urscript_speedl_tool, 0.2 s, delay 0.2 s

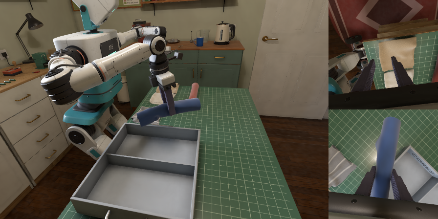R 4 364 631, 16 98 6, 37 0 -93, 40. L -43 398 1214, -5 98 -20, 97 0 -23, 45. Base. Camera 508, -3 50 87, 100 5 0

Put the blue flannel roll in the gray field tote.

speedl(in_tool([-0.076, 0.063, -0.008, -0.16, 0.00, 0.70]), a=5) # right
rq_move(185) # right
speedl(in_tool([0.000, 0.000, 0.000, 0.00, 0.00, 0.00]), a=5) # left
rq_move(166) # left
set_base([0.000, 0.000, 0.00])
